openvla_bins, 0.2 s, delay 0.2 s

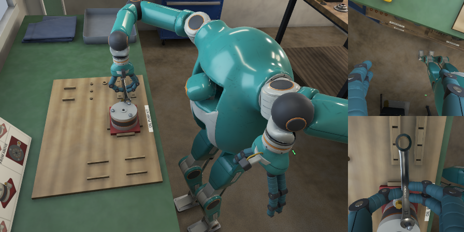R -206 -105 1149, -2 71 70, 96 -17 20, 8, tips 0 -14 129, 12 11 130, -12 11 130. L 196 161 656, -8 72 69, -43 -65 63, 126, tips 0 75 145, 12 -74 147, -12 -74 147. Base. Camera 822, 7 -72 -69

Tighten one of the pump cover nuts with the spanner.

129 128 128 128 128 128 0 128 128 128 128 128 128 128 128 128 128 128 128 128 128 128 255 128 128 128 128 128 128 128 128 128 128 128 128
